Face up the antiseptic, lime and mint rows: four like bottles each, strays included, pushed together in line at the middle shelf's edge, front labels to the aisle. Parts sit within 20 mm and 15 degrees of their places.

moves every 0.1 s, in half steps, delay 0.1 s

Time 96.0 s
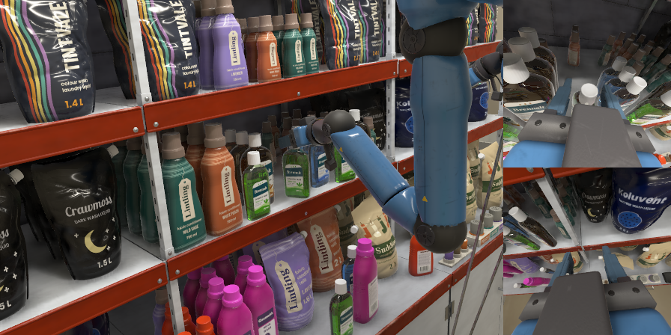C516 R644562606445560557572500570057e680593528 L521575560461532586591500541056e583599456

L506500502500536500500
L506500502500536500500
L506498502498536498500
L504498502498534498500
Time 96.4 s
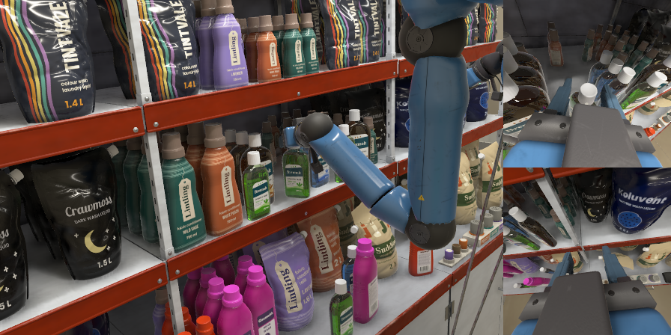C516 R644562606445560557572500570057e680593528 L522575561486533593599500515056e580599461

L504500500498534500500
L506500500498532500464
L504500500498524500500
L502500500500516500500
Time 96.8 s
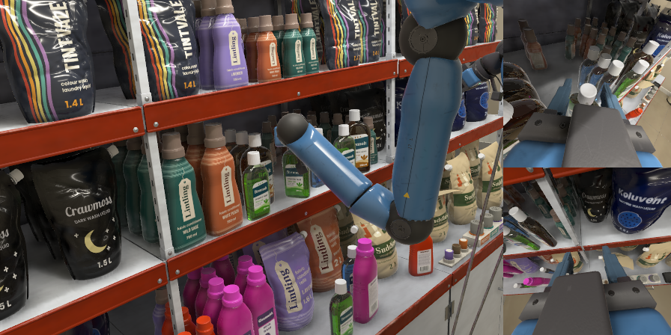C516 R643562606445560557572500570057e680593528 L523575561511534593599500489056e571599467

L502498500500510500500
hold
hold
L500498498500498500490
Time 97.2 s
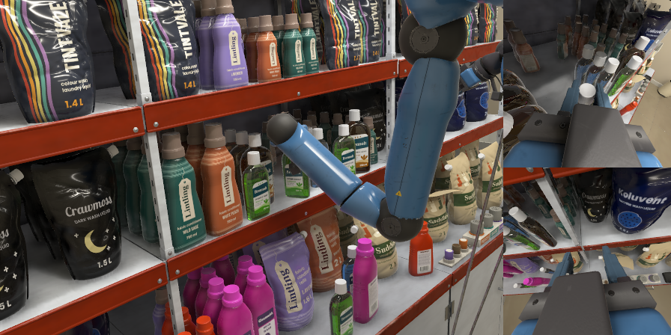C516 R643562606445560557572500570057e680593528 L524575561518534592598500481030e568598469

L500498498500500500490
hold
L500494500
L500488500
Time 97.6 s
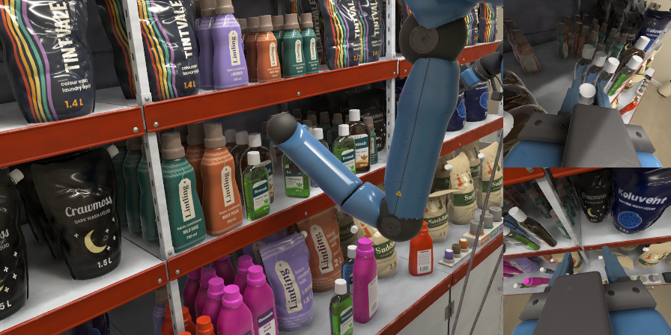C516 R643562606445560557572500570057e680593528 L524575561518535592598500481030e568598469

L502484500
L502484498
L500488498
hold
